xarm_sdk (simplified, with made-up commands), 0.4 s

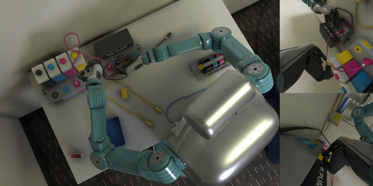R 562 78 67, 88 38 -27, -40 92 -2, 1, tips 18 36 105, 19 57 107, 6 46 62. L 597 219 193, 78 30 -55, -24 95 17, 11, tips 17 -29 106, 18 -66 108, 7 -43 74. Base. Camera 184 260 1407, 14 -12 -98, -67 -74 0
right.set_servo_cartesian([561.6, 77.8, 67.3, -174.9, 74.1, -151.4])
right.set_gripper_position(8)
right.move_thumb(18.5, 35.6, 105.4)
right.move_index(18.5, 57.4, 107.1)
right.move_middle(6.1, 45.6, 62.2)
left.set_servo_cartesian([597.1, 218.7, 193.1, 162.8, 54.6, -179.9])
left.set_gripper_position(94)
left.move_thumb(17.2, -28.7, 106.2)
left.move_index(17.6, -65.7, 107.9)
left.move_middle(6.6, -43.0, 73.9)
base.move(0.0, 0.0, 0.0)

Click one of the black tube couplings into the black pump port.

right.set_servo_cartesian([561.8, 75.8, 47.8, -177.8, 73.8, -154.1])
right.set_gripper_position(0)
right.move_thumb(22.1, 60.2, 89.4)
right.move_index(24.5, 33.3, 89.1)
right.move_middle(6.2, 45.6, 62.1)
left.set_servo_cartesian([597.5, 218.6, 192.5, 162.8, 54.6, -179.8])
left.move_thumb(17.1, -28.8, 106.2)
left.move_index(17.2, -66.3, 107.9)
left.move_middle(6.6, -43.6, 73.5)
